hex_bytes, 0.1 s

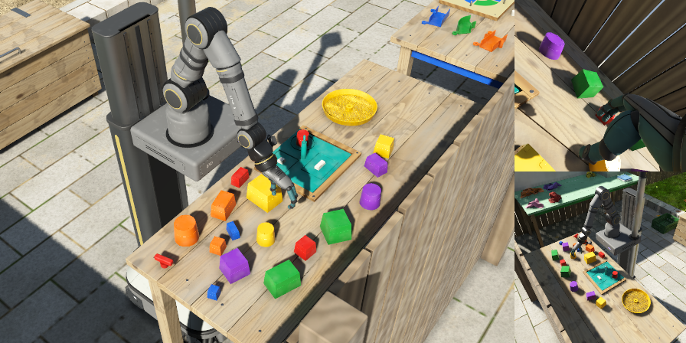R 56 1237 1182, 0 100 1, 74 0 -68, 56, tips 13 5 104, 18 73 105, 3 73 105. Base. Camera 1335, -1 69 72, 100 2 0

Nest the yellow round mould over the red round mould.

71D8268358018018164E0800800800800800800800800800800800800
